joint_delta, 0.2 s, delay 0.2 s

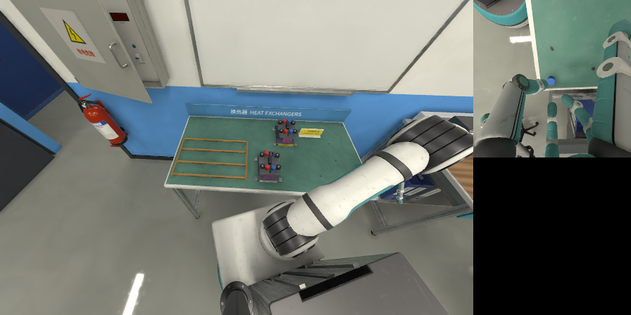R joints 81 47 79 0 54 -4, 165 -627 111, 0 1 -100, 24 -97 -1, 35, tips 0 -25 146, 112 -36 130, 15 21 146, -15 21 146, -112 -36 130. Torso joints 692. Base. Camera 9 163 829, 56 -16 -82, -27 -96 0

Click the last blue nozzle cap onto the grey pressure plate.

R513581451498464509499t500500500i502500498m500500500r500500500l498499498 B500500500
